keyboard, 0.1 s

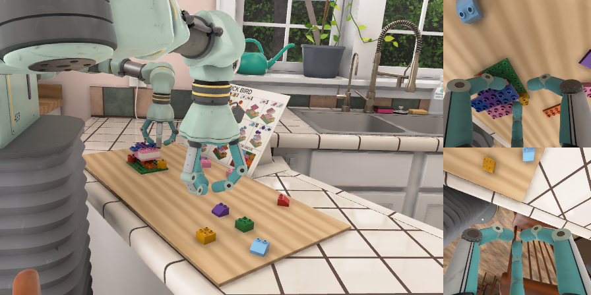R -12 248 579, 0 100 0, 48 0 -88, 12, tips 0 -14 133, 12 7 133, -12 7 133. L -198 372 1243, -5 100 -2, 80 5 60, 43, tips 0 26 133, 25 -14 133, -28 -16 133. Base. Camera 442, 1 28 96, 100 -5 0

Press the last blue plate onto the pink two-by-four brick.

L> d1 w1 x1
